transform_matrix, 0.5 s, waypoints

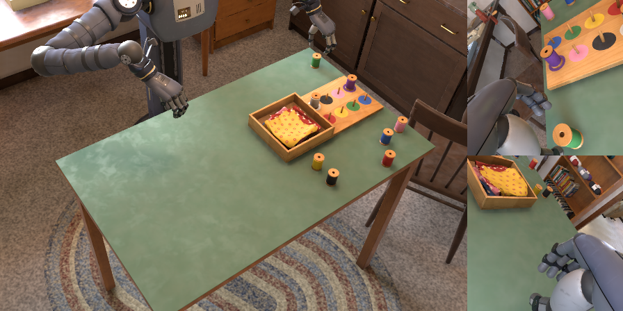R 471 -274 173, 8 5 -100, 81 57 9, 29, tips 15 25 124, 21 69 125, 4 69 125, -13 70 121, -27 72 110. L 405 402 95, 0 0 -100, -95 -32 0, 52, tips 15 -13 124, 24 -80 126, 6 -80 125, -10 -40 66, -22 -39 59. Base. Camera 1520 -838 1310, -52 40 -75, 57 82 4
right matrix: -0.576 0.814 0.075 0.471 0.817 0.574 0.049 -0.274 -0.004 0.089 -0.996 0.173; gripper: 0.029; thumb: 0.015 0.025 0.124; index: 0.021 0.069 0.125; middle: 0.004 0.069 0.125; ring: -0.013 0.070 0.121; little: -0.027 0.072 0.110
left matrix: 0.325 -0.946 -0.003 0.405 -0.946 -0.325 0.003 0.402 -0.004 0.002 -1.000 0.095; gripper: 0.052; thumb: 0.015 -0.013 0.124; index: 0.024 -0.080 0.126; middle: 0.006 -0.080 0.125; ring: -0.010 -0.040 0.066; little: -0.022 -0.039 0.059
base: 0.000 0.000 0.000

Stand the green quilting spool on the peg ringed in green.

right matrix: -0.576 0.814 0.075 0.472 0.817 0.574 0.050 -0.274 -0.003 0.090 -0.996 0.173; thumb: 0.015 0.024 0.124
left matrix: 0.324 -0.946 0.004 0.403 -0.946 -0.324 -0.001 0.403 0.002 -0.003 -1.000 0.045; thumb: 0.015 -0.014 0.124; ring: -0.010 -0.040 0.065; little: -0.021 -0.039 0.059
